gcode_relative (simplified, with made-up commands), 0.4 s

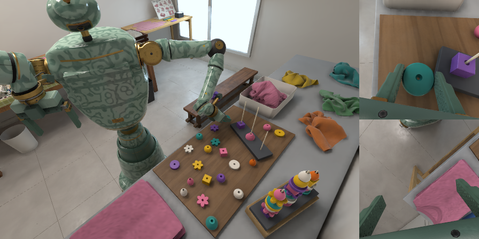R 397 -106 370, 0 0 -100, 0 100 0, 110. L 219 577 63, -16 72 -68, 97 22 0, 47. Base. Camera 867 227 733, -72 10 -68, 22 97 -9

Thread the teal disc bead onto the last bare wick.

T2 G91 G1 X78.7 Y9.5 Z46.5 A0.2 B-0.1 C-2.1 S35.4
